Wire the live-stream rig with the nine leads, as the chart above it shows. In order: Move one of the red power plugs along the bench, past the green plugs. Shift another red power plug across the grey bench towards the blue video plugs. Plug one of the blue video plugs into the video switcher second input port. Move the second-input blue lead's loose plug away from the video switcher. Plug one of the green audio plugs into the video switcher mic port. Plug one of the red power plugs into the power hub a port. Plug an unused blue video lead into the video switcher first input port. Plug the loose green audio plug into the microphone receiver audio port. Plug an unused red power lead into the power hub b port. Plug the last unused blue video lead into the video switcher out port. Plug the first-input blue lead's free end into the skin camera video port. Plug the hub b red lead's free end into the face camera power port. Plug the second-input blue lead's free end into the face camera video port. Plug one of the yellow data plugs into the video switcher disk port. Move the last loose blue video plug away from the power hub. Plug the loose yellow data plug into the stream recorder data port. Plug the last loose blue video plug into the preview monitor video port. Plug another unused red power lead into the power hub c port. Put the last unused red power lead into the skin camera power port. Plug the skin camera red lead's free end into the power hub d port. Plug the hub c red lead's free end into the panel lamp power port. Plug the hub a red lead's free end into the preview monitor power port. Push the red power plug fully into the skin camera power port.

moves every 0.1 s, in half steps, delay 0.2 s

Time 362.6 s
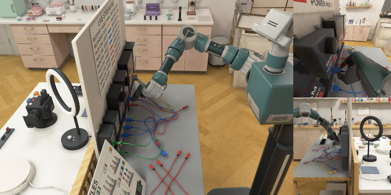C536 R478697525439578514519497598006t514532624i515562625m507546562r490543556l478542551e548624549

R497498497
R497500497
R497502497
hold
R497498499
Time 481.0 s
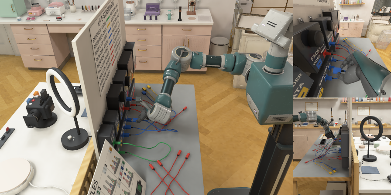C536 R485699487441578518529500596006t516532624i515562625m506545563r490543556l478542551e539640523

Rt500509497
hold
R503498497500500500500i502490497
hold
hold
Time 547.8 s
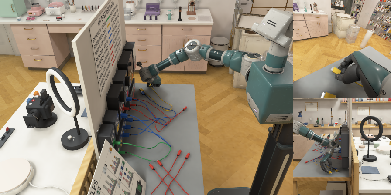C536 R501736617475589538583500555010t518525626i520553625m506547619r490540566l479539560e565656579

hold
hold
hold
R502502499t510510496i500496498m500495497
R502508499499500503500t509510496i500494498
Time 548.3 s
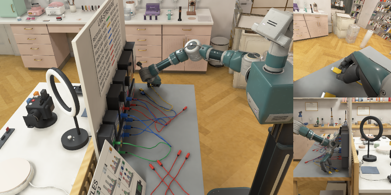C536 R501736617475589538583500555009t515528626i521555625m504548620r490540566l479539560e565656579

R504508498495500509500t508511496i500493498m501496498
R506506498492500512500t504516494i499492497m501499500
R506502498494500511500t501520494i499491497m500501501
hold
hold
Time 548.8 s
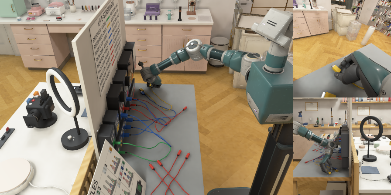C536 R501738617470589534583507555006t525530624i521558626m505546619r490540566l479539560e567656581

hold
R502498499t499491500i500499500m500503502
Rt498488500m500503503
Rt499487500m500504503
Rt499488500
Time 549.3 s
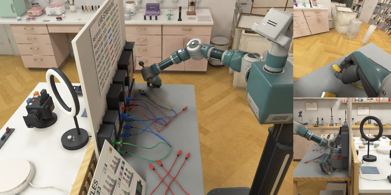C536 R501738617469589534583508555007t525531624i520560627m504547620r490540566l479539560e568656582

Rt500497500i500501500m499503503
Rt500502500
Rm498503503
Rt500503500
Rt500502500m499504502
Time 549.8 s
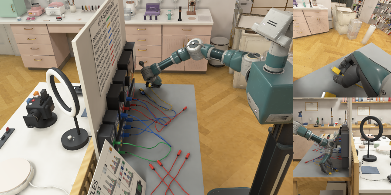C536 R501738617468589534583508555019t524519624i520559626m504548622r490540566l479539560e568655582

Rm500505501
hold
Rm501505501
hold
R504492498m501503502
R504484498m500502502
R504476498m499499501
R501476497t498499500i500501499m499497500
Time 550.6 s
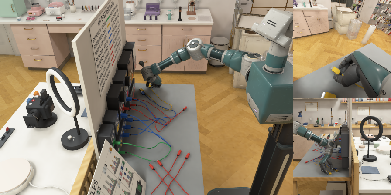C536 R501738617469589534583508555019t524522624i520559626m505552622r490540566l479539560e568655582

R501484497i501503500m500498499
Rt498499501
R504496498i500502500
Rt499499500
Ri500500499
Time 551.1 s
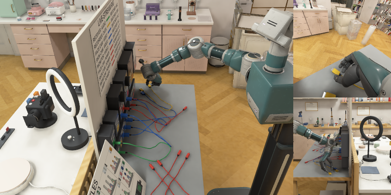C536 R501734617469589534583508555020t522521625i521562626m504550622r490540566l479539560e569653583

R503496497502502499500t493506500i496503500m501492488
R504488490507504501500t493506500i494505500m502490461
R507480480514506503500i495504500m502495455e491488493
R511472474519508503500
R510472472520510502500
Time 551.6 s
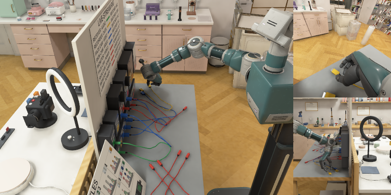C536 R501732616469587537584507554012t516525625i516565626m506539595r490540566l479539560e569653583

R509476475518508501500
R507480480515506500500
R505486487509504501500
hold
R502498499
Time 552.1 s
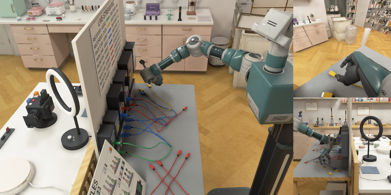C536 R503726611471580552587500549013t515526625i515566626m506543574r490540566l479539560e566650581

hold
R500502500
R492516512500498500500
R483532527500494500500
R482544529500492500500
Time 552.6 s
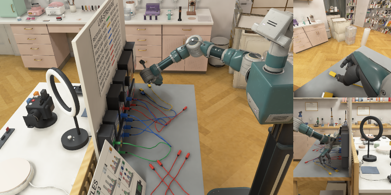C536 R503727611471580553587500548013t515526625i515566626m506543574r490540566l479539560e566650581

R484546524500494500500
R492540512
R499532503
R504516498
hold
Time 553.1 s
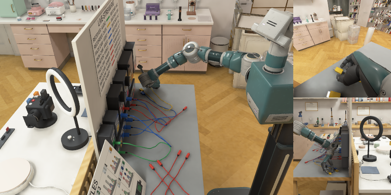C536 R498737617469580551585500552013t515526625i515566626m506543574r490540566l479539560e562658576

Ri499501500
hold
Rt498503500i499498500
R504504500t498505500i500496500
R504502500
R504502500t498506500i500495500
Rt498506500i500495500
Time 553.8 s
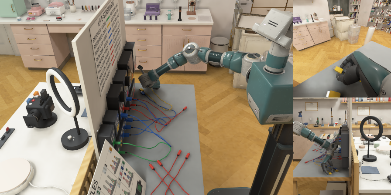C536 R498738617468580551585500552010t517529625i515564626m506543574r490540566l479539560e562659576

Rt498506500i500495500
Rt498502499i500497499
Rt499511496i502490496m500500499r500500499l500500499
R504502498t500520493i503482493m500500497r500500497l500500497
Rt501527489i504477490l501500497
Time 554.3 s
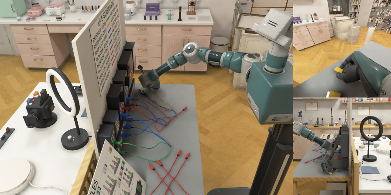C536 R498738618468580551585500552006t517531625i515561626m506543574r490540566l479539560e562658576

Rm500500497r500500497
R506498500t500525490m500500497r500500497l501501498
R506496500i500477490m500500497l501500498
R504490498t502523491m500500497r500500497l500500498
R504484498t504523491m500500497r500500497l500500498
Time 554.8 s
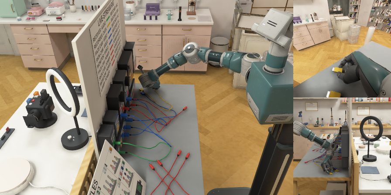C536 R498738618468580551585500552002t516534624i521560625m506543570r490540561l479540556e562658576

R503468497t505520493i502480492m500500497l500500498
R503458497t504513496i502487496m500500497r500501497l500501498
R503468497t503510497i502489497m500500497l500501498
hold
Rt501510497m500501498r499501499l500501499
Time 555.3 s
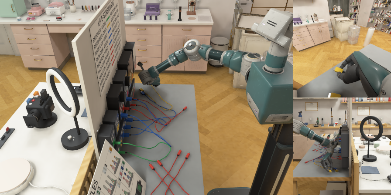C536 R499732618468580551585500552003t517534624i515560625m506543565r491541558l479540553e563655578

Rl500501499
R505494496
R510476492500498500500m500501499r500502499
R515456483500494500500
R531452459500488500500
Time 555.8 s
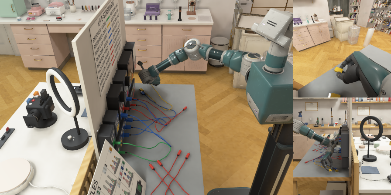C536 R499731617469580551585500552004t518534624i516561626m506544563r490542556l478542551e564654578

R549460434500482500500
R558466422499478498500t501512496i502487495
R561470416499476498500t501514495i502485494
R560474415497476499500t501517494i503483493
R559476413497478499500t501519493i503481493e537486521
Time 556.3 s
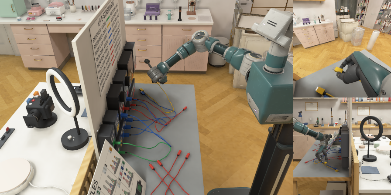C536 R509720603462580546576500564004t518533624i516560625m507545562r490543556l478542551e575646588

R556476410499478498500t502522492i504479492e522488512
R548478407499478498500t502524491i504477490e508492503
R540484403499478498500e491494495
R532488400499478498500t502523491e474494485
R529490397499480498500
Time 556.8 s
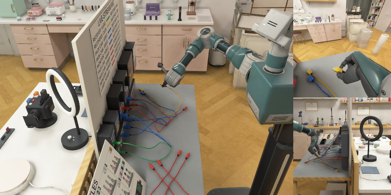C536 R523714579454581535561500579003t517534624i516560625m507545562r490543556l478542551e582643592

R529490397499480498500
R527490398499480498500
R527490398500480500500
R526492396499480498500e434486441
R522492396499480498500e425462419
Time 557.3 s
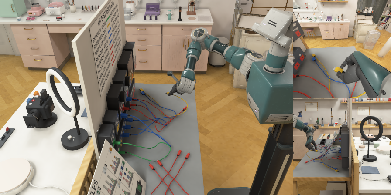C536 R530712555449582527547500588003t517534624i516560625m507545562r490543556l478542551e572642585

R512492393498482501500e423442402
R503496393498484501500e428450389
R495502394500484500500e436460383
R489504396500486500500t501520493i503480492e449476387
R487504397500486500500t500512496i502486495e461476384
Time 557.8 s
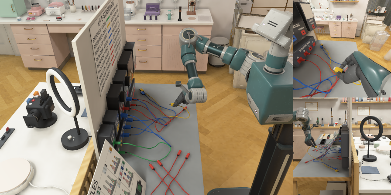C536 R534710524446582517530500595003t517534624i516560625m507545562r490543556l478542551e552633562

R487506395500486500500t500510497i502489496e469488389
R482506395501486502500e475502404
R477508399499488503500e482514414
R463510407499488503500t501511497
R449514413499490503500
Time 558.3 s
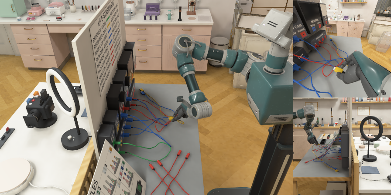C536 R530712497443581511518499598004t517533624i516560625m507545562r490543556l478542551e542629531

R435518423499492503500t502512496i502488496
R426520431499494503500t502515495i502486495
R417526446502494504500t502517494i503483494e495542461
R410530461t502519493i503481493
R407534480499498503500t502522492i504479491
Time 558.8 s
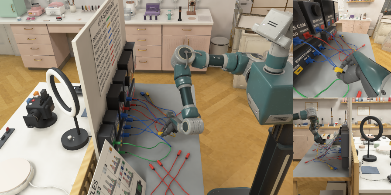C536 R513717475441580506511500599004t517533624i516560625m507545562r490543556l478542551e539634514

R406534493499498503500t502523491i504476490e496554491
R413534504e497556497
R421532507
R434520508t503523491i504477490
R451512507e500546506
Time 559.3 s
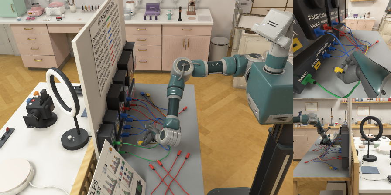C536 R488726471440579506509500600003t517534624i516560625m507545562r490543556l478542551e539647508

R472504505e500540511
R492502506t504520493i498478490e500520504
Rt506518494i496480491e499502498
R504498498501500502500t507511497i493487495
Rt506509498i493490496
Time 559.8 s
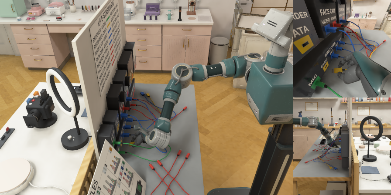C536 R479728472439579505509500600002t514535624i524559625m507545562r490543556l478542551e539654508

R501498487t505509498i497491497e502512490
R499500481t502509498i501493498e504520488
R498500496t500509497i501494498m500500501e502522504
R496500517t500508498r500500501
R498498520m500499502r500499501l501500501
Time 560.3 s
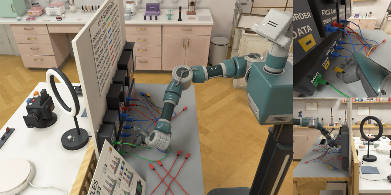C536 R479728470439579506509500600005t519533625i516560625m507545562r490543556l478542551e539656507

R499498509t500506498r500499502
Rm500500502l500499501
Rl500499501
R501498497501498502500i501494498m500500501
R490498498504488500500
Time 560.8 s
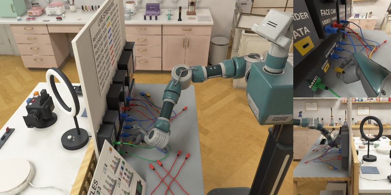C536 R478728473439579506509500600005t518533624i516561625m507544564r490542558l478541552e539657510

R477498497509480501500t500506499m500500501r500500501
R473498498508484499500
R478498498
R484498502
R490500502
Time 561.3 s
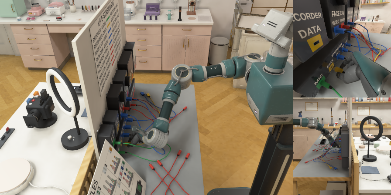C536 R474728473438579503499495600005t518533625i516561625m507544565r490542558l478541553e539657510

R494500502
R496500502
Rt501507498i501493499
Rt502508497i501492498r500500499
Rt501510497i501490497m500500499l500501499
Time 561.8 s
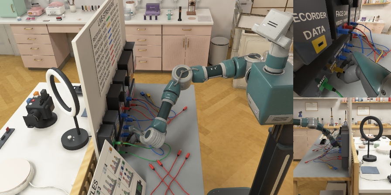C536 R471728473439579503498495600005t517533625i516561625m507545566r490542559l478541553e539657509

Ri502489496m500500498r500501498
Rt502515496i503484495
R495498498t503526489i505474488m499500500r499500500l501500500
R488498498t505537482i507465481e502512495
R488498496t505536481i507464480m500500499r500500499e503518497
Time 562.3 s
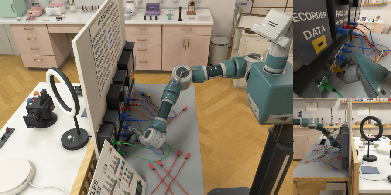C536 R471728473439579503498495600004t517534624i516560625m507545564r490543557l478542552e539657509

R488498496499500503500t506535482l500500499e502518499
R490500496i508464480
hold
hold
R487500495t507535482i508462479
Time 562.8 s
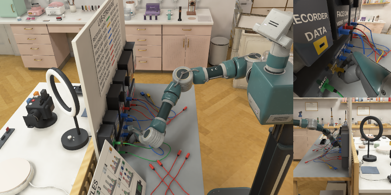C536 R470728473439579503499495600002t515536624i515561625m507545563r490543556l478542551e539660509

R484500494t508535481i509461478e502514495
R486500493e502518495
R488498492e503516497
R488498492
R488498492
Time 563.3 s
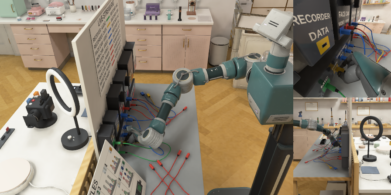C536 R469727473439579503499495600001t516537623i515562625m507545563r490543556l478542551e540662509

R490502496t505535480i509459477
R490504498
hold
R490500496
Rt506533482
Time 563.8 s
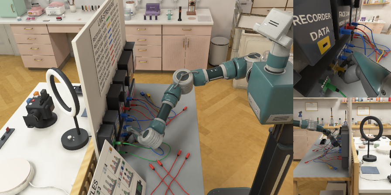C536 R469727472438579503499495600001t515539622i515563626m507545563r490543556l478542551e540663508

hold
hold
R496500495t503517493i504476492
R501500497499500503500t501500500i500499500
R506506498497508508500t500499500i500501500
R510510498495516515500t500499500i500501500e506524493
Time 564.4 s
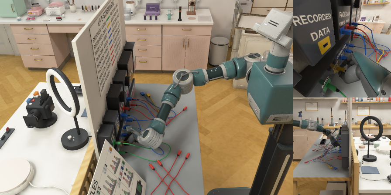C536 R468727473438579503499495600000t514539622i515564626m507545563r490543556l478542551e540663509

R523512497495518519500t500499500i500501500
R534508499495516519500t500498500i500502500
R528504499t500498499i500502499
R513500499500502504500
Rt501495501i500499500m500499505r500499504l500499501
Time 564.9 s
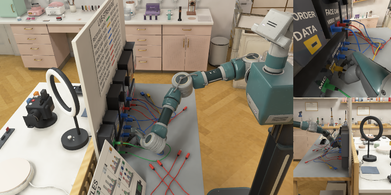C536 R472730472430571508511500599005t514536623i515568626m507545563r490543556l478542551e540667508

Rt501495502i500497500m500498507l501498505
Rt501495502m500499508r500497504l500499504
Rm500500506r500499505l500499503
R503500501t500498501r500499505l500500502
hold
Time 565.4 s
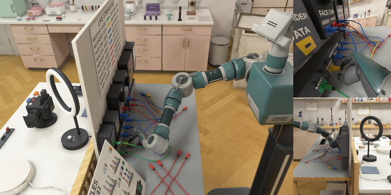C536 R473730473429570509512500599009t515530624i515567626m507543569r490541560l478540555e541667508

Rl501500502
Rm500500501r500500501
Rr500500501l500500502
Rl500500502
Rt501506500i501494500m499501501
R503500501
Rt500506500i500496500
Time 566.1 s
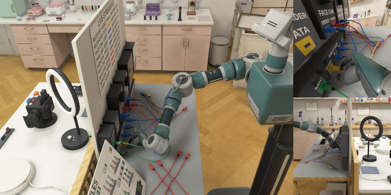C536 R473730473429570509512500599011t514528625i515566626m507543573r490540566l478540558e541667509

Rt500501499i500497499
R500498500t501514495i502485495m500500498r500500499l500500499
R498498501t502520492i504479492m500500497r500500497l501500497
R497496497
R496492491t503519493i504480492m500500497r500500497e502508490
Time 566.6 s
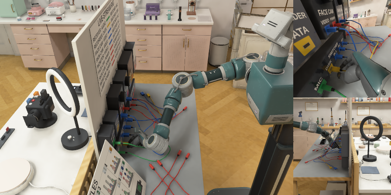C536 R473730473429570509512500599003t515534624i515561625m506544574r490540566l478540559e541667509

R492490490t503510497i502487495m500500497r500500497l500500498e502508490
Rt502509497i501486495m500500497l500500498e501506493
R488498496t502510496i501485494m500500497r500501498
R483498496t503512496i502484494l500501499
R481498495t503513495i503483493e503512492
